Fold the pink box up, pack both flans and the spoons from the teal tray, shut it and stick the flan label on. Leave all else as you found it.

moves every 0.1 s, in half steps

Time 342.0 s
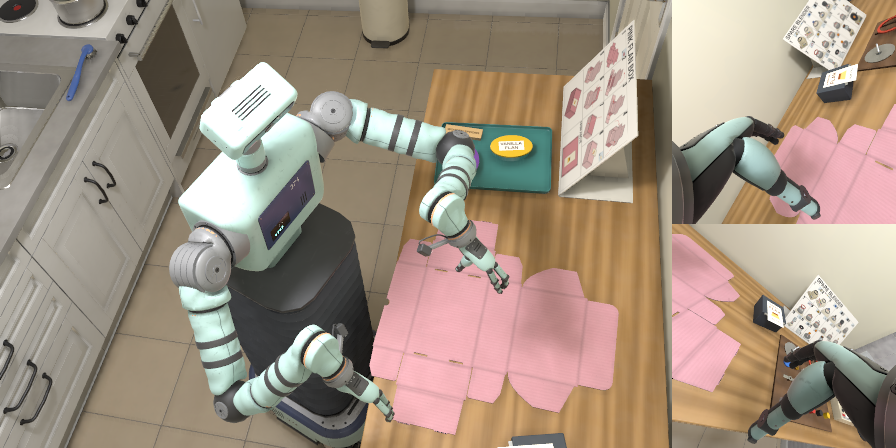C555 R470854380500600500583500445081t513490603i518589604m503590605e396859386 L532836440500600501417500556081t513510603i518411604m503410605e525822520

R498496501 L498496501
B497498505
B490492517
R495496504 B482484533
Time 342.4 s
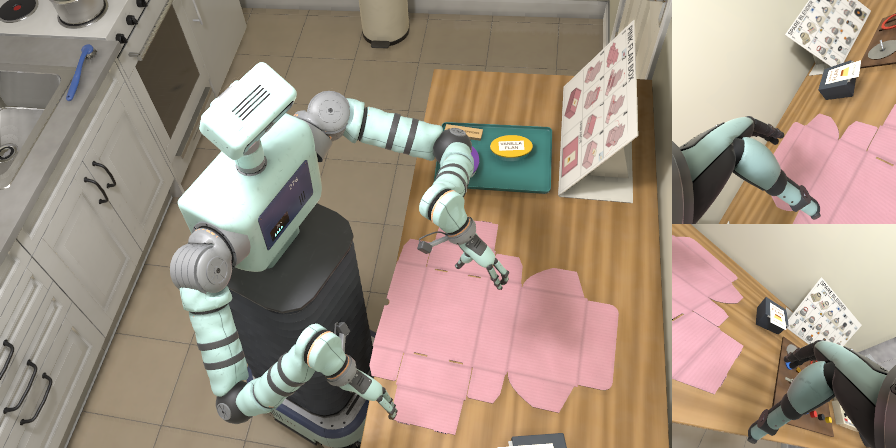C555 R472854381499600500585501448081t513490603i518589604m503590605e396859385 L531837444500600501415499552081t513510603i518411604m503410605e522822522

L487492502 B475476547
B469471558
B465468565
B464466567
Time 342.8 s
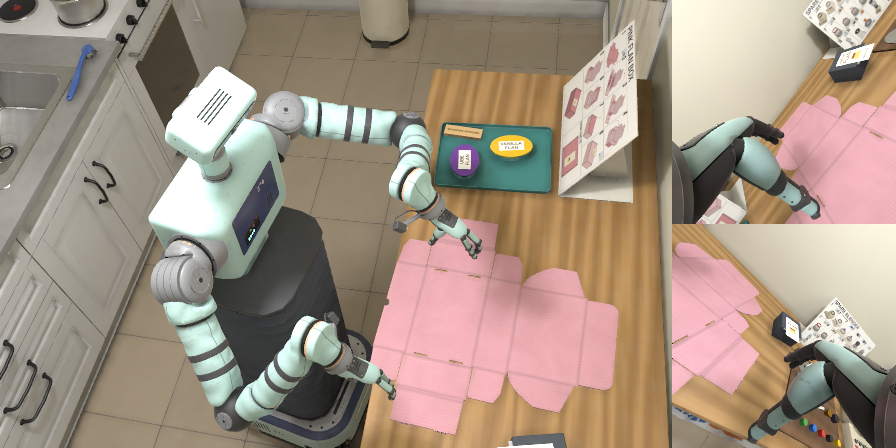C555 R470853389500600500592500462081t513490603i518589604m503590605e397859380 L519836460501600501408500539081t513510603i518411604m503410605e498822537

L502500499 B466468563
B470473556
B476478545
B484485529
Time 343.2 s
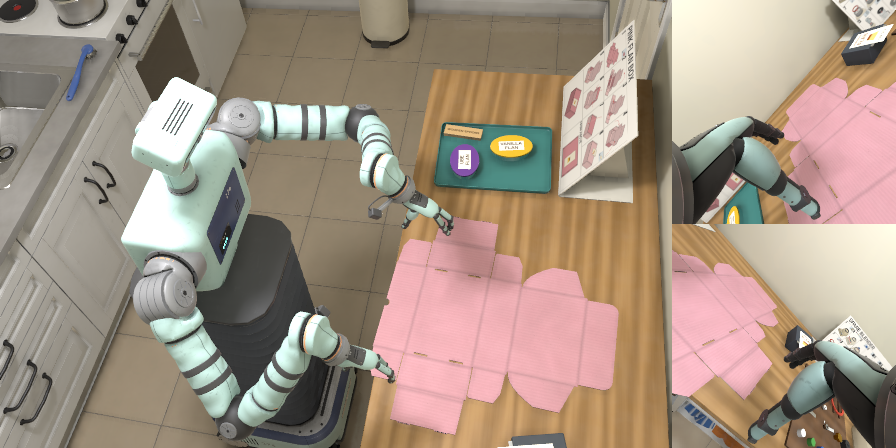C555 R469853397500600500598500479081t513490603i518589604m503590605e399859376 L504836475500600501402500521081t513510603i518411604m503410605e471823547

B492494513
hold
hold
hold
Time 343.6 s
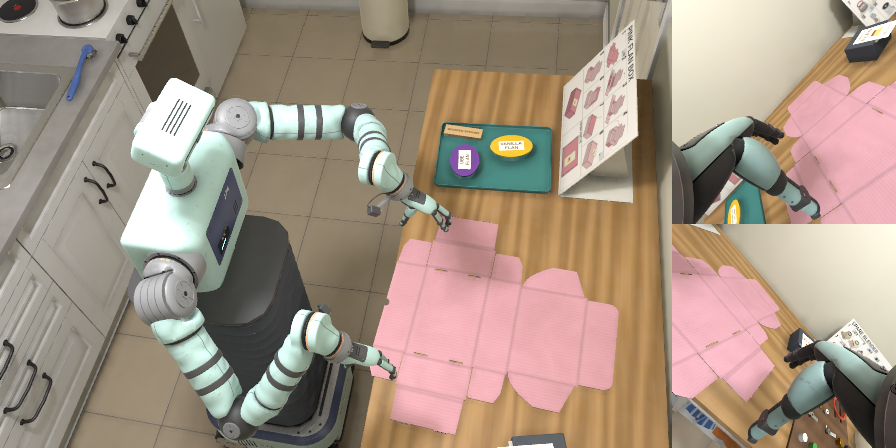C555 R470854398500600500598500480081t513490603i518589604m503590605e399859376 L504836477500600501402500520081t513510603i518411604m503410605e467823549

hold
hold
E502507
E507528
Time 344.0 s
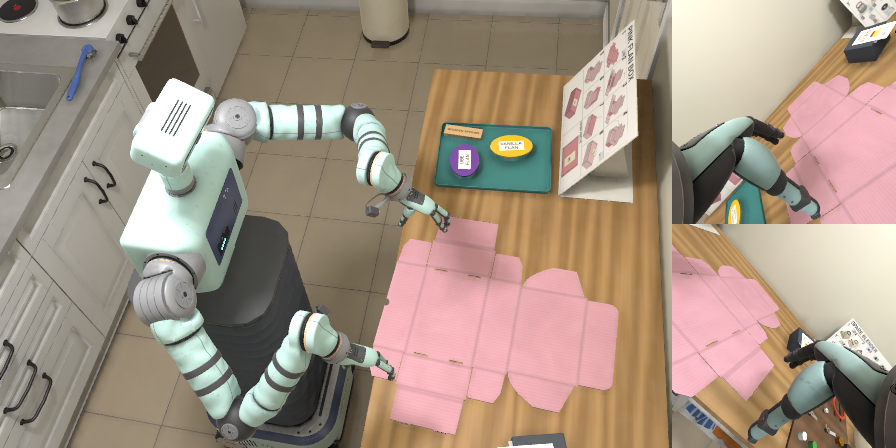C555 R469853398500600500598500480081t513490603i518589604m503590605e399859375 L504836477500600501402500520081t513510603i518411604m503410605e467822549

E513554
E517571
L499498502 E517568
E511545
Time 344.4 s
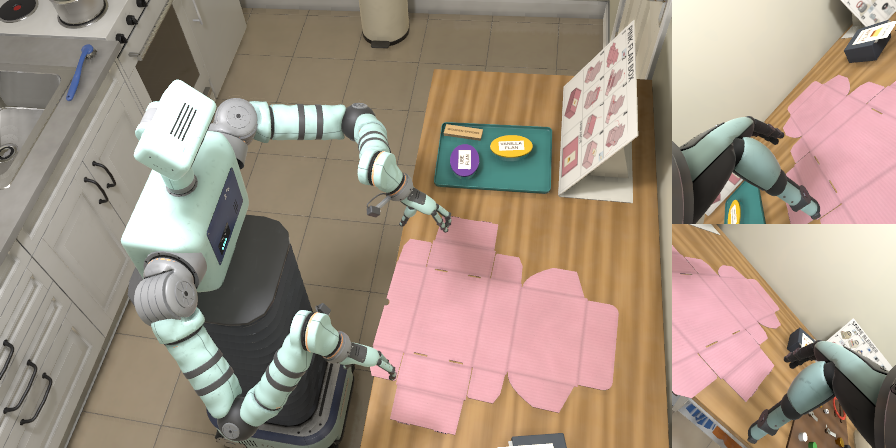C555 R470854398500600500598500480081t513490603i518589604m503590605e399859375 L504836477500600501402500520081t513510603i518411604m503410605e467822549

hold
hold
hold
hold
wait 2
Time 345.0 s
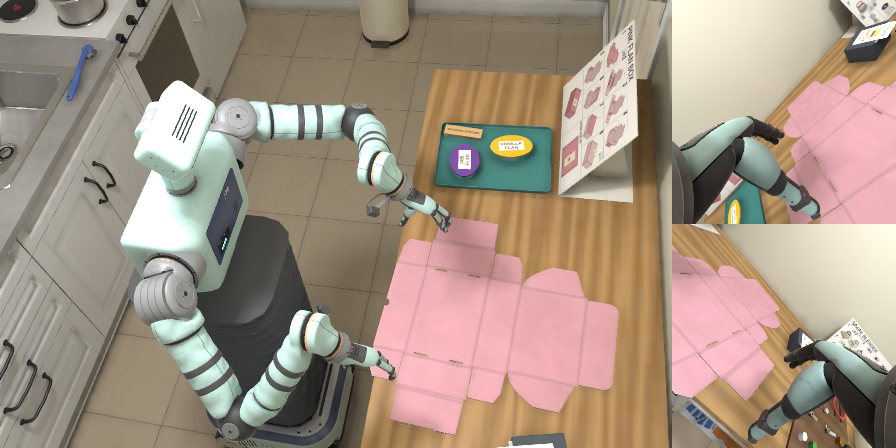C555 R470854398500600500598500480081t513490603i518589604m503590605e399859375 L504836477500600501402500520081t513510603i518411604m503410605e467822549

R553508487501504504500 L542508536500502502500
R605520475502508508500 L586520572501506506500
R615530475502508508500 L601532586501506506500
R605534477501506504500 L596536583501506506500
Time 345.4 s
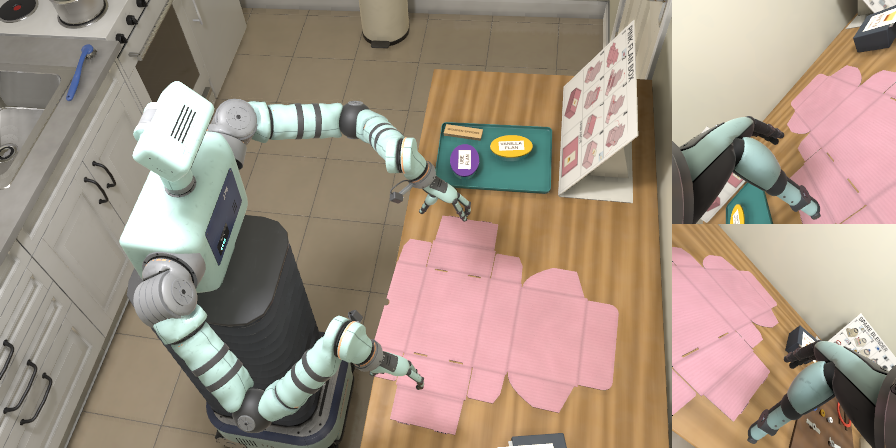C555 R487858393494600502597506476081t513490603i518589604m503590605e409855379 L519841488496600502403496523081t513510603i518411604m503410605e465825554

R584540479500504502500 L579540570501506504500
R564546483500504500500 L562542557
R552554485500504498500 L548548545500502500500
R546562487 L540554539
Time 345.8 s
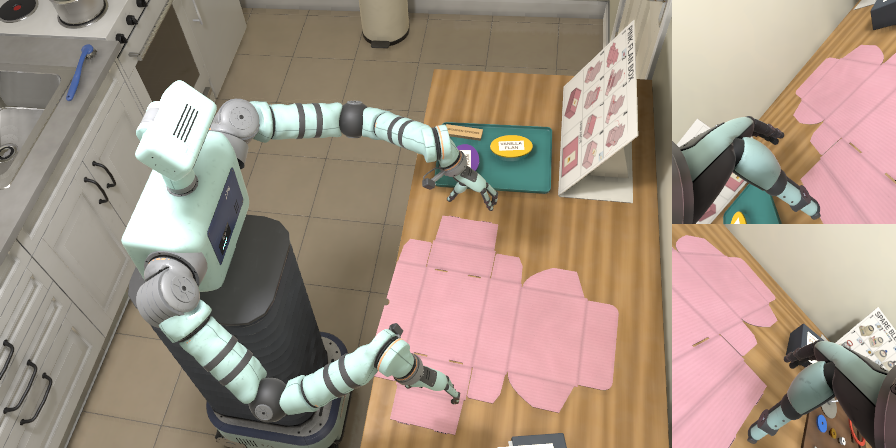C555 R503869390491600503596509473081t513490603i518589604m503590605e417851383 L534851501493600502404492526081t513510603i518411604m503410605e464828556

R536572489500502498500 L537562533
R525574493 L535568530500502500500
R512546498 L528576527
L523582522
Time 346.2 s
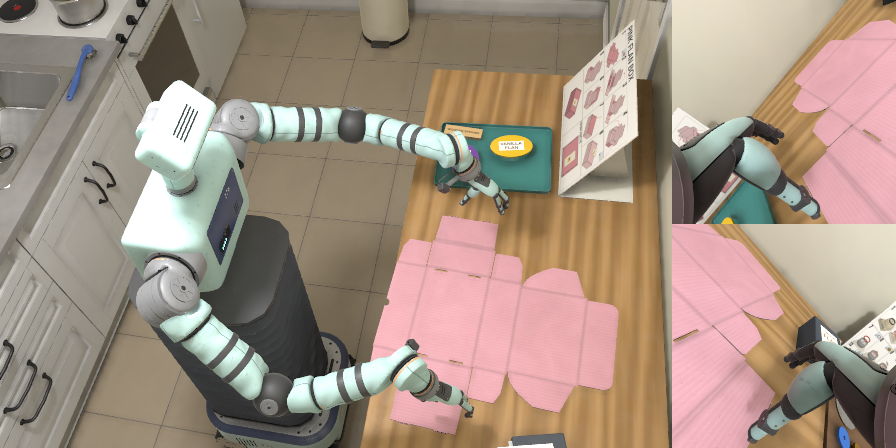C555 R510883388491600503596509472081t513490603i518589604m503590605e418852385 L542867508491600502404491527081t513510603i518411604m503410605e463832555

R496500501 L515586515
L506582509
L501550506
R498496500 L498516502
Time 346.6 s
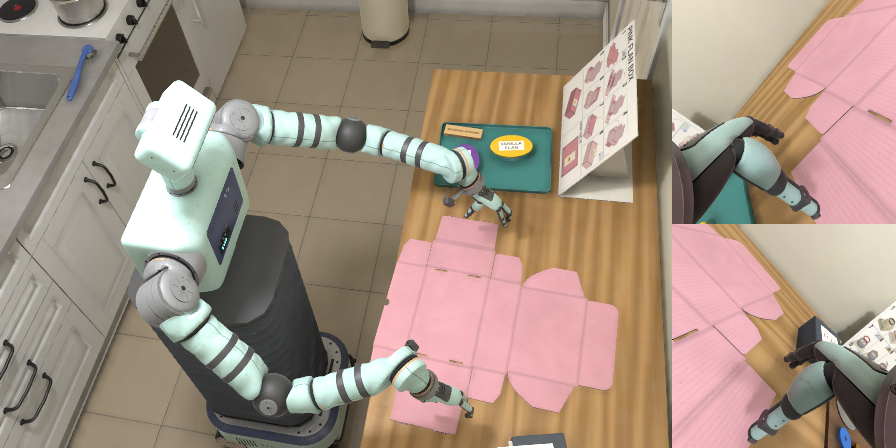C555 R510884388492600503596508472081t513490603i518589604m503590605e418852385 L545882510491600502404491527081t513510603i518411604m503410605e461837552

hold
hold
hold
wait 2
R496494501 L496494501
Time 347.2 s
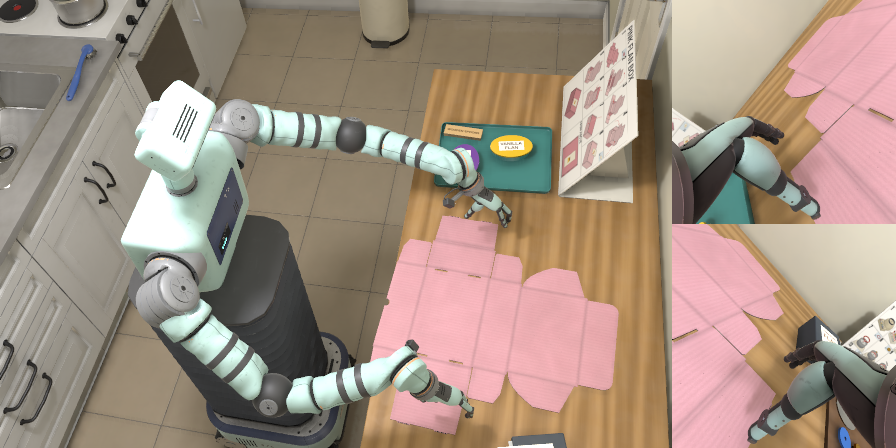C555 R510884388492600503596508472081t513490603i518589604m503590605e418852385 L545883511492600502404492527081t513510603i518411604m503410605e461837552

hold
L496494499
hold
L496496501
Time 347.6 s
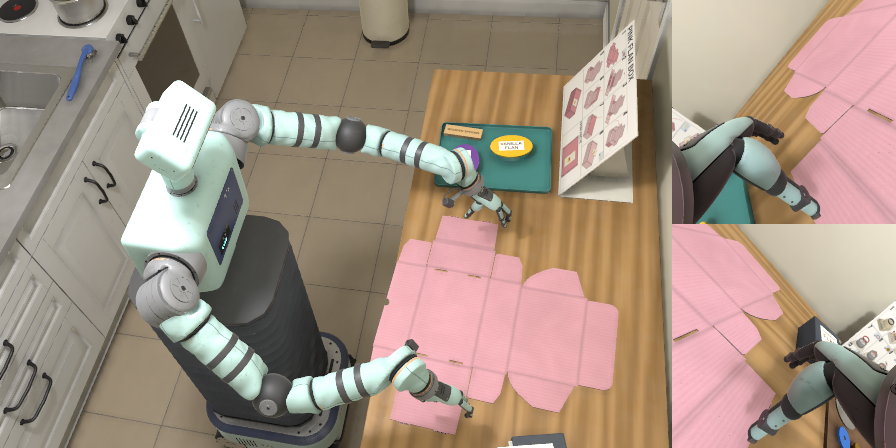C555 R509883388492600503596508472081t513490603i518589604m503590605e418852385 L545883510492600502404492527081t513510603i518411604m503410605e461837552

R498506500 L496508501
R496536503 L496538503
R496560503 L496560503
R496556501 L498556500
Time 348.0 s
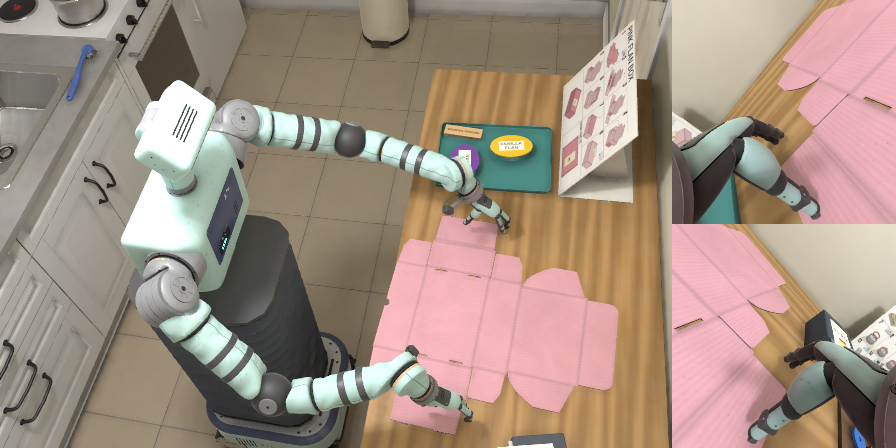C555 R509893388492600503596509472081t513490603i518589604m503590605e417854386 L544893511492600502404491527081t513510603i518411604m503410605e460840550

R498542500 L498542500
R498528500 L496528501
R496516501 L496516501
hold
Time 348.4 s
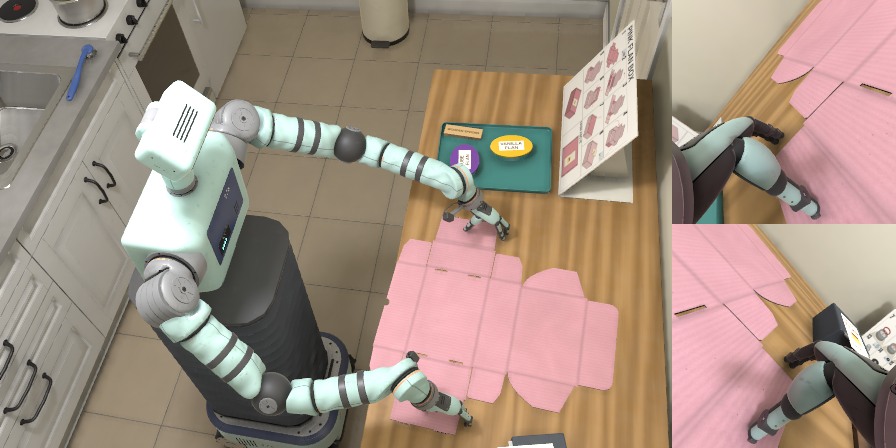C555 R509899388492600503596508473081t513490603i518589604m503590605e416855387 L544899511492600502404492527081t513510603i518411604m503411605e459842548

hold
R498498500
hold
R498500500 L496498499
R498504500 L496504499
R498506500 L498506500
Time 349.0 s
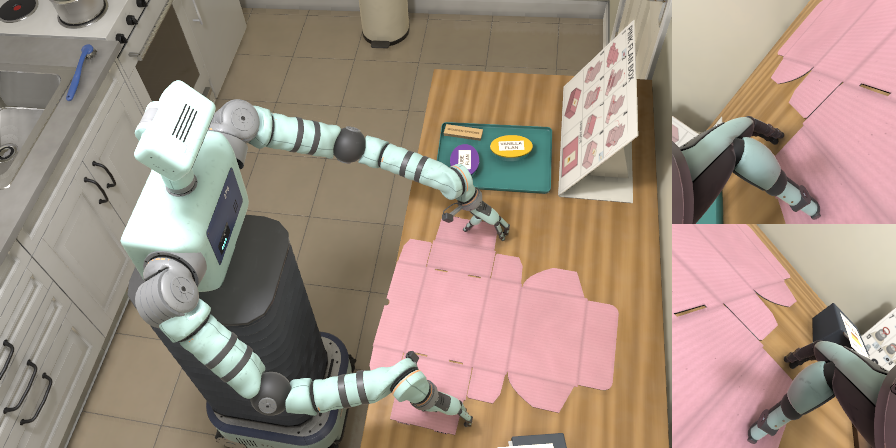C555 R509899388493600503596508472081t513490603i518589604m503589605e416855387 L544899511492600502404492527081t513510603i518411604m503410605e459842548

R498506500 L498506500
hold
hold
R484504503501498504500 L485504505501502504500
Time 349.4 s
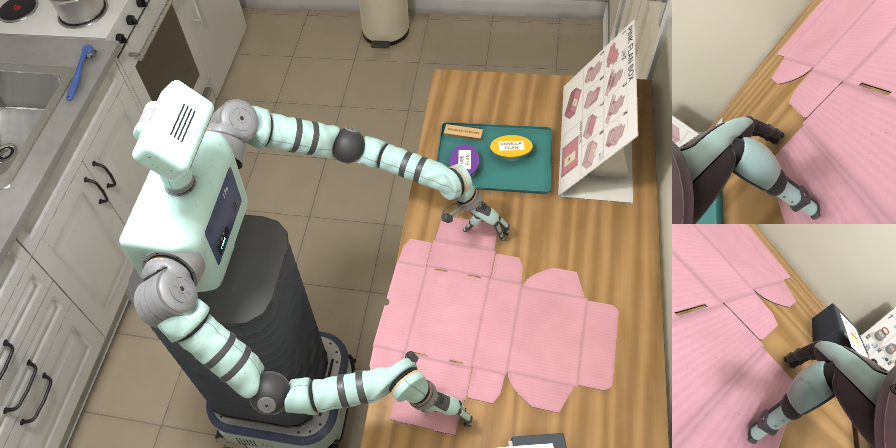C555 R509899388493600502596507472081t513490603i518589604m503590605e416855388 L544899511493600502404493527081t513510603i518411604m503410605e459842547

R469502508 L467502509
R453500511m500496502 L448500515501500504500m501504502
R442500514501498504500m500494502 L432500518501498504500m501506502
R432500516501496504500m500493502 L416500521501496504500m500507502
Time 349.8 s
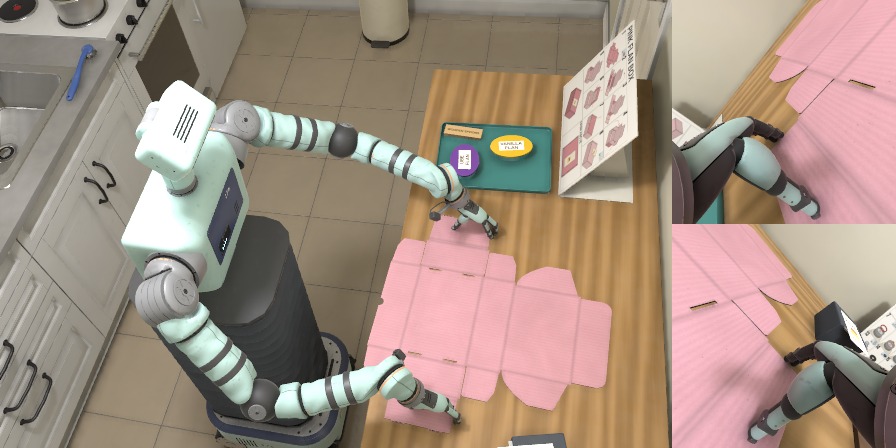C555 R501899390493600502596507474081t513490603i518590604m503594604e408861385 L535899513493600503404493528081t513510603i518410604m504406605e453847558

R425502515501496504500m500492502 L405502523499494504500m500507502
R424502515501494504500m500493502 L398502522499494504500m500506501
R422502516501494504500 L396502523501494504500m500506501
R424502515503494504500 L400502522501494506500
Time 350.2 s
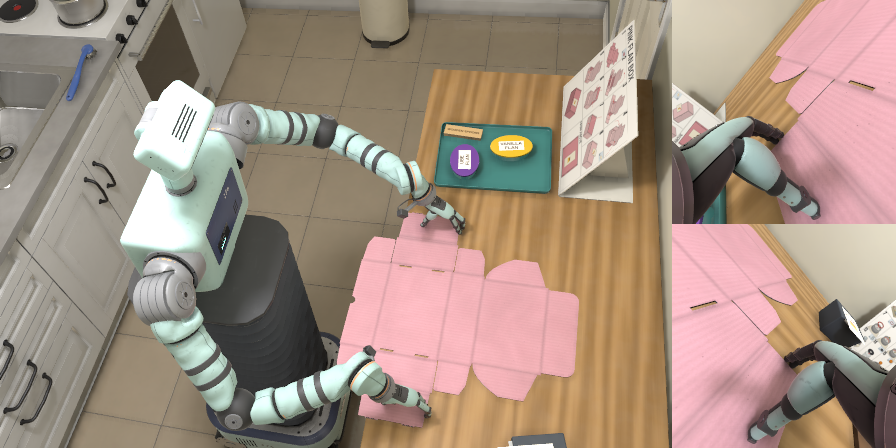C555 R487899394493600501597507477081t513490603i518590604m503590606e394866383 L516899517494600502403493524081t513510603i518410604m504410605e439854573

R429504514503494504500 L408502519501496506500
R439504510m500495500 L422502516501496504500e457502539
R449504508 L437502513
R459502508 L455502509
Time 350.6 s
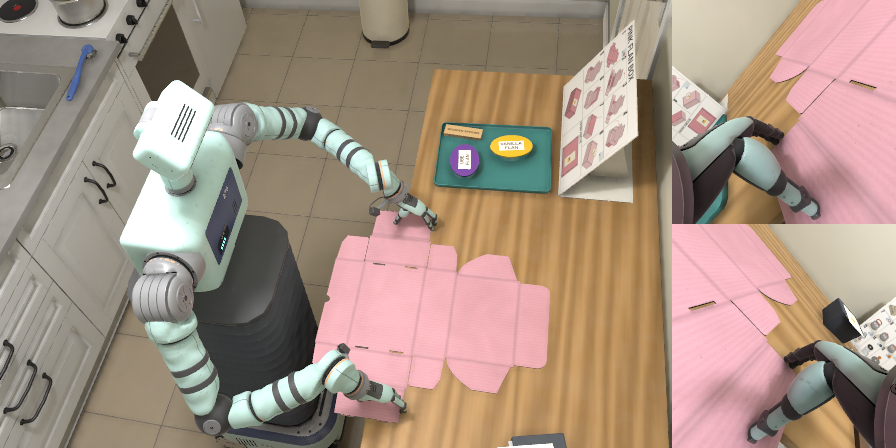C555 R472899397493600502598507480081t513490603i518589604m503589605e382869382 L497899522493600502402493520081t513510603i518411604m504411605e428855582

R469502506 L469502506m499503501
R482502502501498504500 L480502504
R494500499 L492500502
R506486499 L506486499m500504501
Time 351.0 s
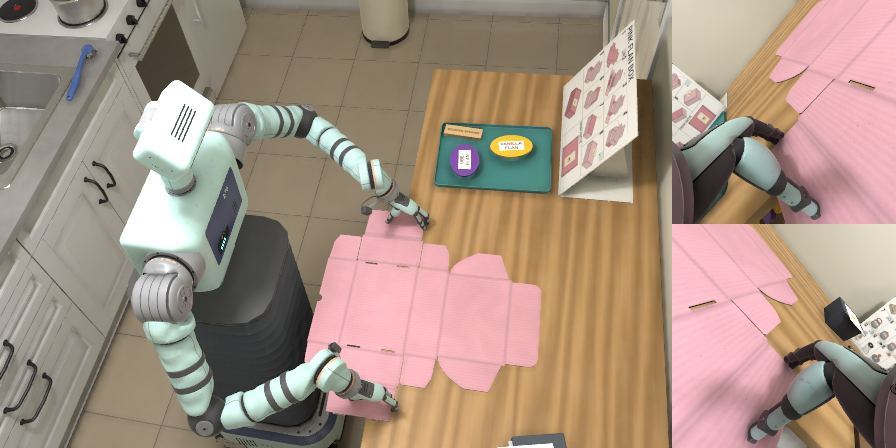C555 R468899397493600501598508481081t513490603i518589604m503589605e379869381 L493899522493600502402493520081t513511603i518411604m503410605e426855584

R514474497 L514474497
R510478498m500501500 L510478498m500500499
R502490500m500504500 L502490500m500498499
L498494500m500497499
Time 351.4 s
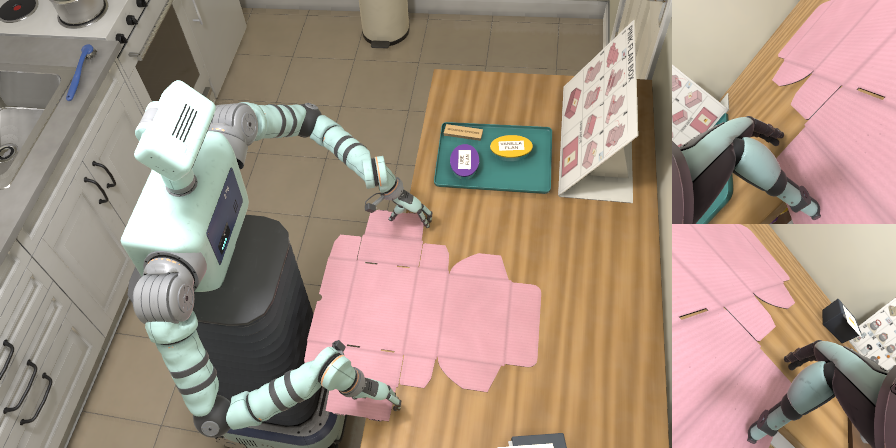C555 R470896397491600502598509481081t513489603i518589604m503587606e382869381 L495896522492600502402491520081t513511603i518411604m503413605e428853584

hold
hold
R502498500 L502498500 B499500500
R508498498 L507498496 B496500500
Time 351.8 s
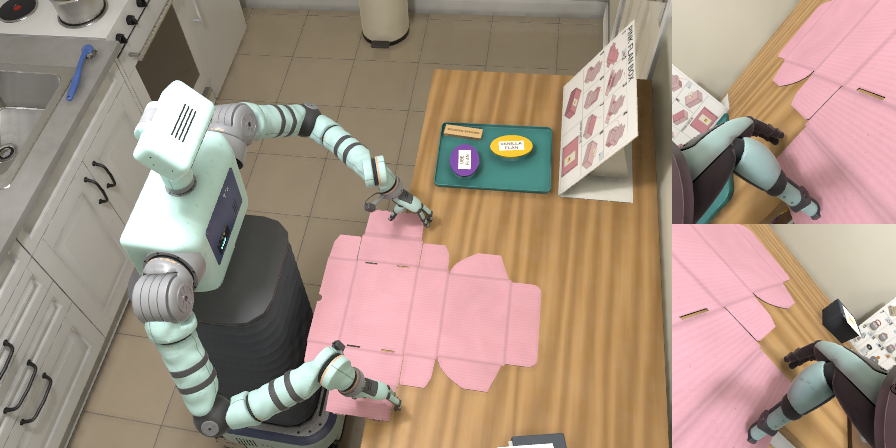C555 R470895397491600502598509481081t513489603i518589604m503589606e382869381 L495895522491600502402491520081t513511603i518411604m503411605e428853584

R511498496 L509498496 B493500500
R511496496 L512496498 B491501500
R515494495 L515494495 B489501500
R522496496 L521496494 B488501500
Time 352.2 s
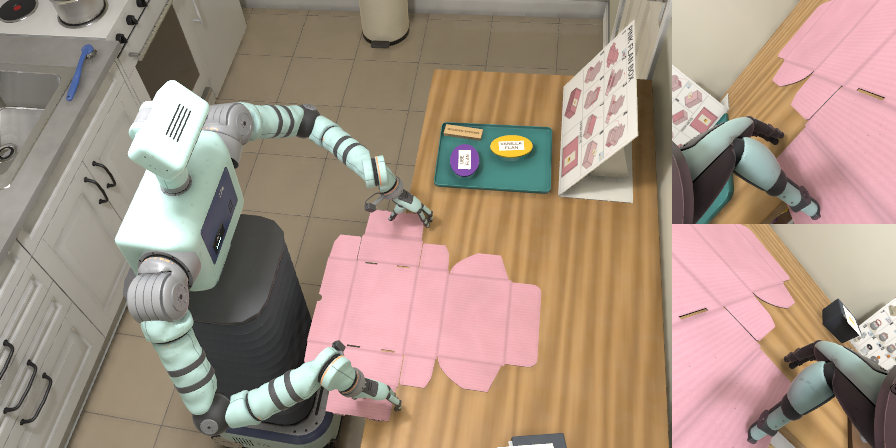C555 R470895397491600502598509481081t513489603i518589604m503589606e381868382 L495895522491600502402491520081t513511603i518411604m503411605e427853583

R525498495 L525498493 B486501500
R525498493 L527498493 B485501500
R525496491 L525498493 B486501500
R523496493 L523496493 B486501500
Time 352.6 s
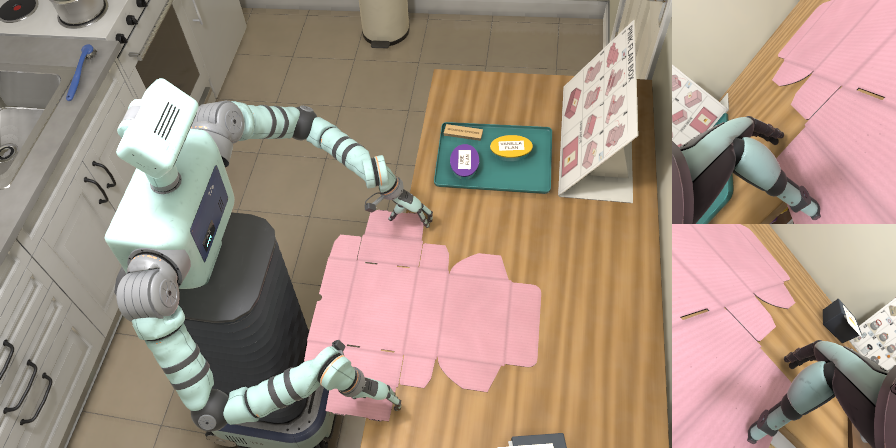C555 R470895397491600502598509481081t513489603i518589604m503589606e381866384 L495895522491600502402491520081t513511603i518411604m503411605e425853581

R523498493 L523498493 B486501500
R521498494 L521496494 B488501500
R517496494 L516496497 B490500500
R513498495 L514498497 B492500500
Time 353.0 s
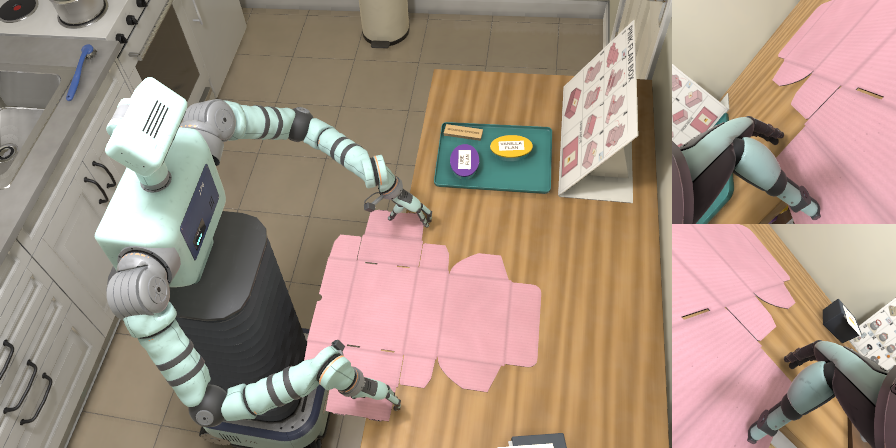C555 R470895397491600502598509481081t513489603i518589604m503589606e380865385 L495895522491600502402491520081t513511603i518411604m503411605e423853579

R509498496 L509498496 B494501500
hold
hold
L500498500
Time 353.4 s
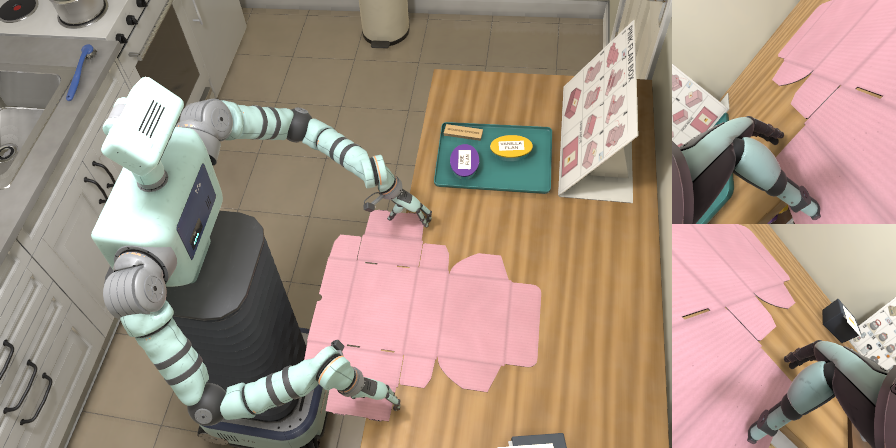C555 R469895397491600502598509481081t513489603i518589604m503589606e379864386 L495895522491600502402491520081t513511603i518411604m503411605e423852579

hold
hold
hold
R498496500
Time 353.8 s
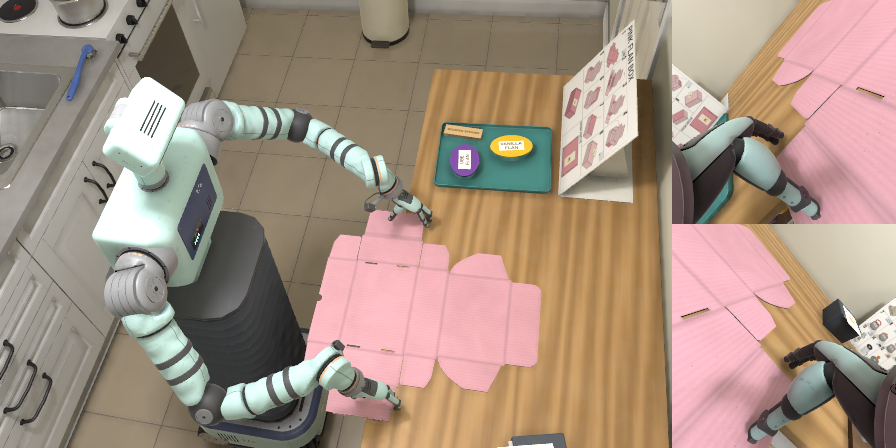C555 R470896397491600502598509481081t513489603i518589604m503589606e379865386 L495895522491600502402491520081t513511603i518411604m503411605e423852579

hold
hold
R498496500 L498496500
R498488500e501494504 L498488500e497498495
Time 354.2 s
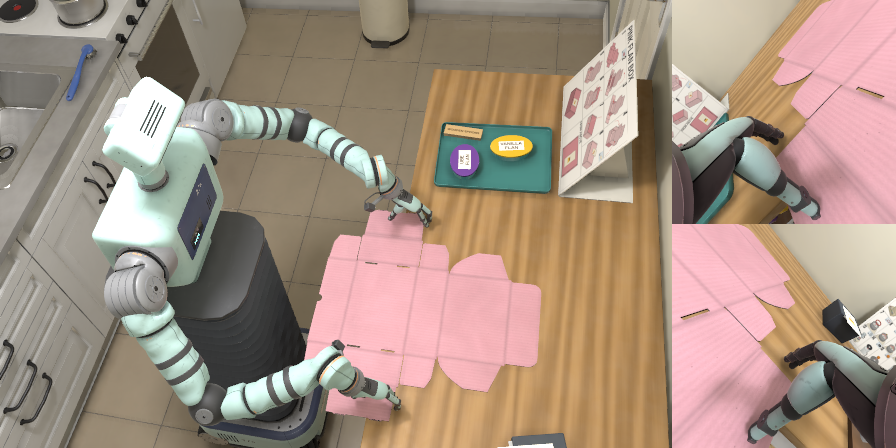C555 R470895397491600502598509481081t513489603i518589604m503589606e380864386 L495895522491600502402491520081t513511603i518411604m503411605e423852579

R498482500e502486508 L498480500e494496489
R498482500e502486508 L498482500e491496487
Re502496508 L496494501e494504489
R498498500
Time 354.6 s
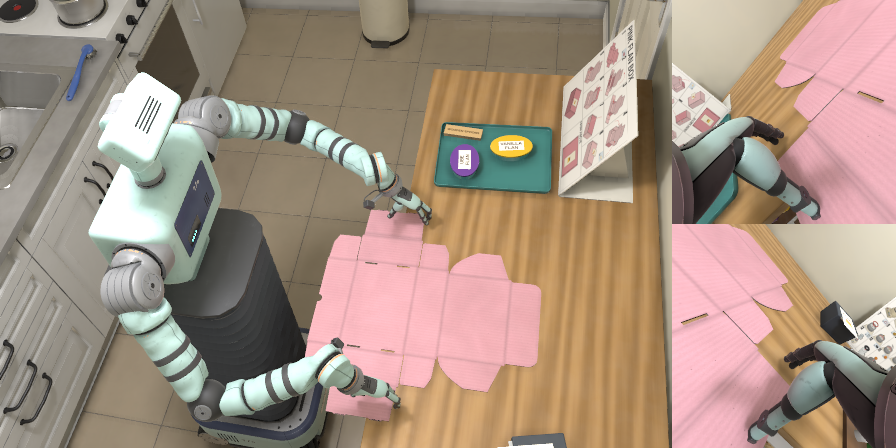C555 R470893397491600502598509481081t513489603i518589604m503589606e379862388 L495893522491600502402491520081t513511603i518411604m503411605e421852577

hold
hold
hold
R455492507496502478500 L457490509496500478500
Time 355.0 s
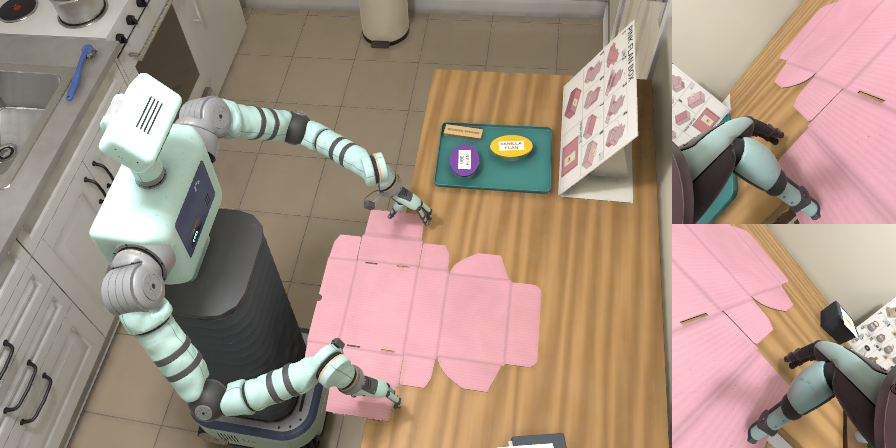C555 R470893397491600502598509481081t513489603i518589604m503589606e380863388 L495893522491600502402491520081t513511603i518411604m503411605e421853577

R412488518491502457500 L416488517492500459500
R395492523491500457500 L396492519491500457500
R402504522493500465500 L402502518493500465500
R437522513495500475500 L437522511495500475500
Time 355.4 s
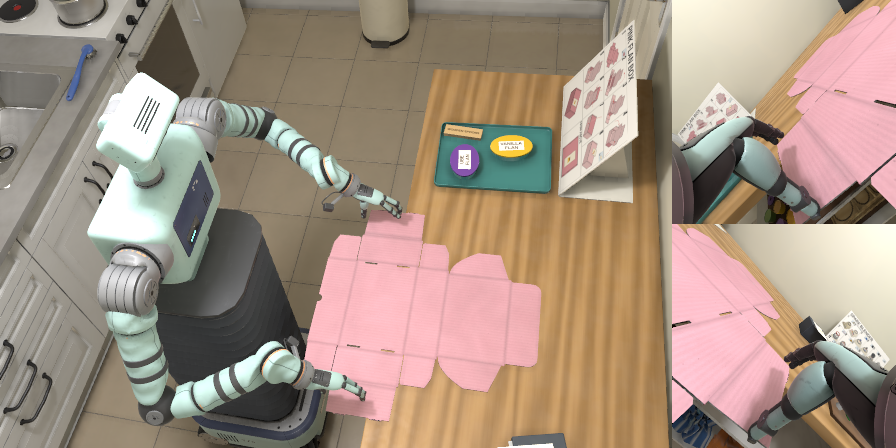C555 R449893401523597495595477480081t513489603i518589604m503589606e350869389 L475893526523597496405523520081t513511603i518411604m503411605e397859589

R475536505497500484500 L475538505496500482500
R500536500498500492500 L500536500
R514526497499500496500 L514526497499500496500
R531512494 L531512492
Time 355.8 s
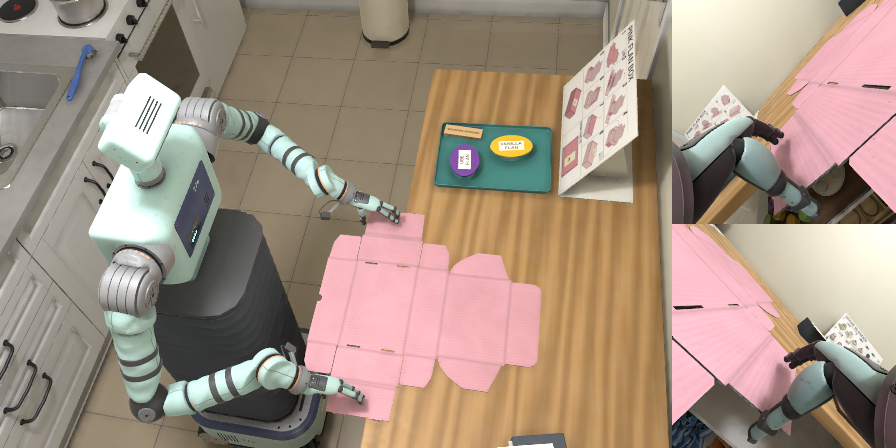C555 R449899401528596494594471481081t513489603i518589604m503589606e343870391 L475899526529596495406529519081t513511603i518411604m503411605e389861588

R547500491 L547500489
R559496488 L559496488
R565496487 L565496487
R553496489 L553496489
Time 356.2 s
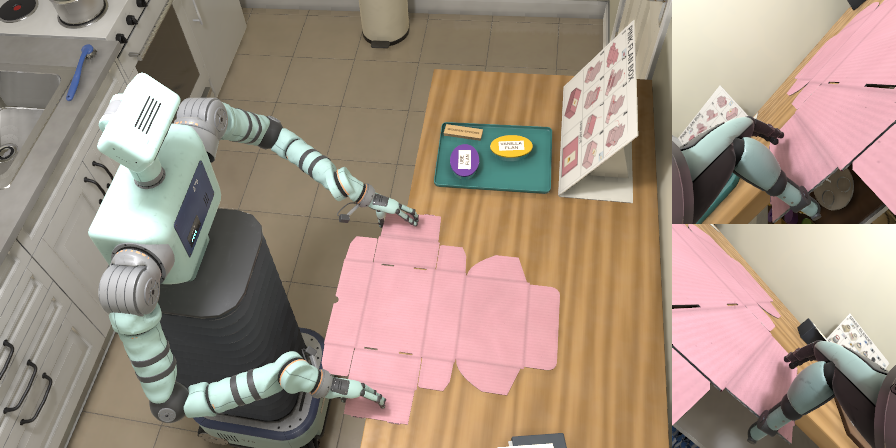C555 R464900398528596494594471481081t513489603i518589604m503589606e355870390 L489900523529596494406529519081t513511603i518411604m503411605e400862583

R533496493 L531496494e531492492
R512494498 L512494498
hold
R490488502 L490488502498500500500
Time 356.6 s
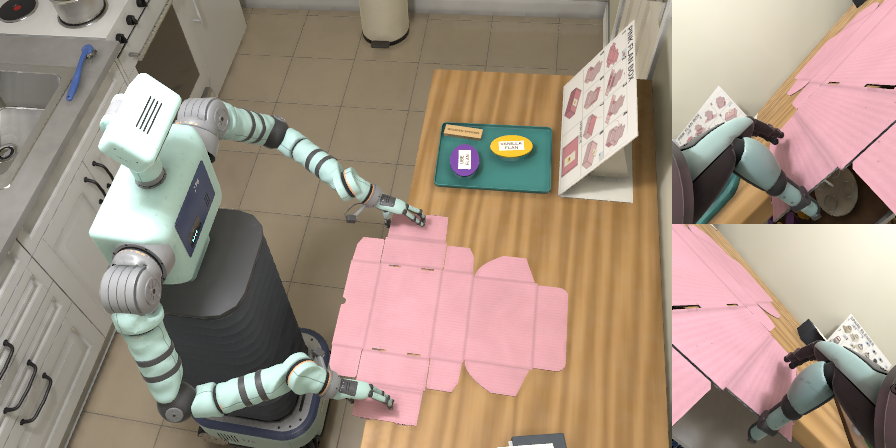C555 R466899398529596494594471481081t513489603i518589604m503589606e359870390 L492899523529596494406529519081t513511603i518411604m503411605e404861582

R486480503501500504500 L486478503501500504500
R496466501504500518500 L496464501504500518500
R508454498506500527500e555478479 L508454498506500529500
R509468496504500522500 L508468498504500522500
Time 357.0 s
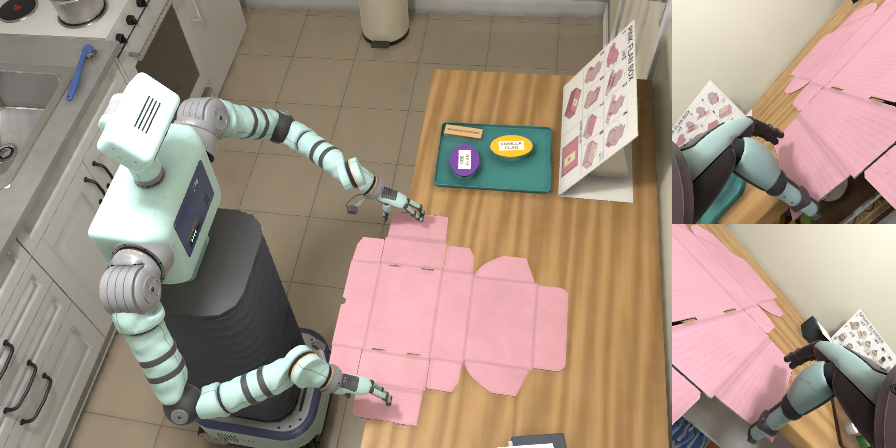C555 R466892398516599497597484480081t513489603i518589604m503589606e365867388 L491892523516599497403516520081t513511603i518411604m503411605e409857583

R504486499
L498494500
R494494501 L496494501500500500500
hold
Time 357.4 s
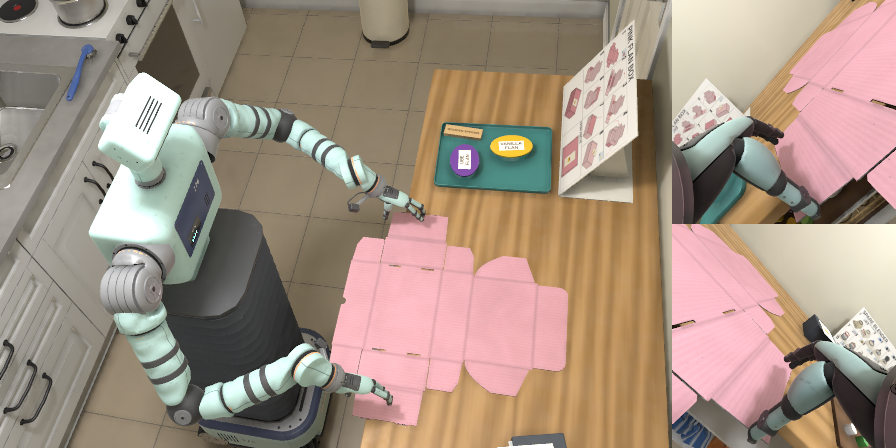C555 R466892398514599497597486480081t513489603i518589604m503589606e366866387 L491892523514599497403514520081t513511603i518411604m503411605e411856583

B501500500
B509500500
B523500499
B534500498
